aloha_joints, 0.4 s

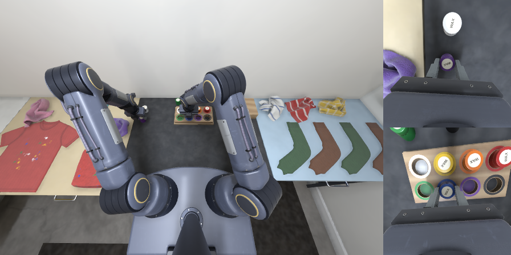R joints -36 64 -17 86 -17 30 41, 532 17 850, 21 0 -98, -1 -100 0, 37. L joints 5 47 -20 95 -1 22 -19, 524 338 838, 21 0 -98, -1 -100 0, 37. Torso joints 552. Base. Head 0 60. Camera 40 2 1552, 50 0 -87, 0 -100 0
[0.088, 0.814, -0.354, 1.663, -0.014, 0.378, -0.333, 0.34, -0.623, 1.117, -0.294, 1.499, -0.291, 0.530, 0.718, 0.34, 0.552, 0.000, 0.000, 0.000, 0.001, 1.048]

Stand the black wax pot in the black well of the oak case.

[0.088, 0.814, -0.355, 1.662, -0.014, 0.379, -0.333, 0.30, -0.623, 1.117, -0.294, 1.499, -0.291, 0.531, 0.717, 0.48, 0.552, 0.000, 0.000, 0.000, 0.001, 1.048]
